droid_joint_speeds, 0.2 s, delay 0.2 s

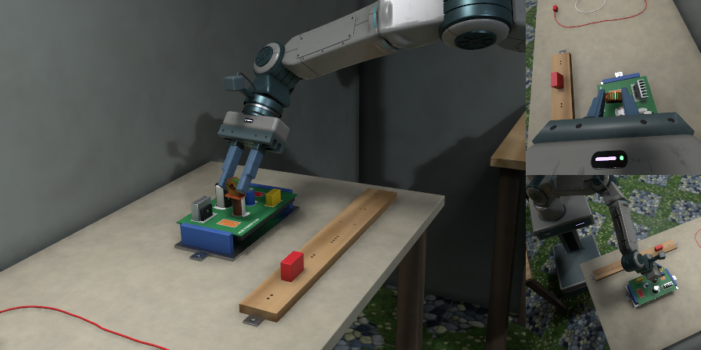R joints -57 71 -61 73 103 77 74, 627 428 108, 2 64 -77, 100 -4 -1, 29. Torso joints 530. Camera -1 1240 490, 54 -77 -34, -83 -56 -4

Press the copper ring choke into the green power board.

[0.04, 0.12, -0.02, -0.11, 0.08, 0.05, -0.04, 1.00, 0.002]
